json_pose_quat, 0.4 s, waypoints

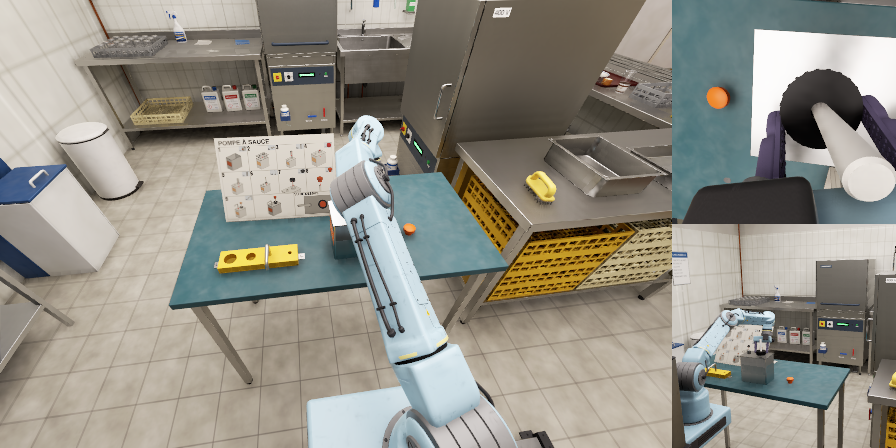R 662 -35 1037, -44 -13 -89, -30 95 0, 57. Base. Camera 21 173 1578, 71 -9 -70, -13 -99 0
{"arm": {"position": [0.662, -0.035, 1.037], "rotation": [0.233, 0.148, -0.961, 0.034], "gripper": 0.057}, "base": [0.000, 0.000, 0.000]}

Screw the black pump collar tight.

{"arm": {"position": [0.654, -0.038, 1.034], "rotation": [0.231, -0.011, -0.973, 0.001], "gripper": 0.047}, "base": [0.000, -0.001, 0.000]}
